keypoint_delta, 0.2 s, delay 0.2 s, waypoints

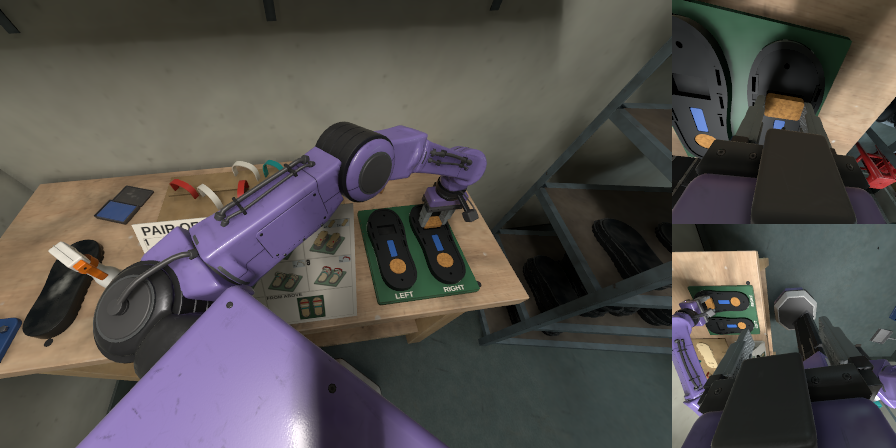R 422 200 89, 0 100 0, 30 0 -95, 94. L 283 592 425, 0 100 0, 99 0 14, 51. Base. Head 34 55. Camera 649, 0 82 57, 100 0 0

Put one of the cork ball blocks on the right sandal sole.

R500500500 L500508499494501500505501501 B500500499 E500500
